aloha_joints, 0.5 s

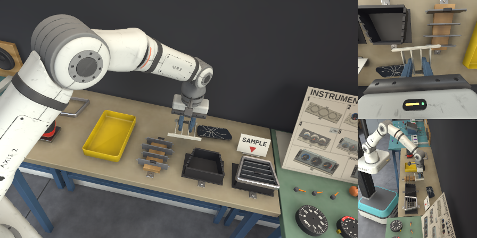R joints 11 41 81 -1 60 -42, 670 -117 946, -3 -1 -100, -52 85 1, 24. Torso joints 486. Camera 149 -390 1560, 61 36 -70, 60 -79 12
[0.185, 0.720, 1.406, -0.016, 1.041, -0.725, 0.22, 0.486]

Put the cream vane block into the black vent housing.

[0.347, 0.740, 1.383, -0.057, 1.065, -0.799, 0.18, 0.486]
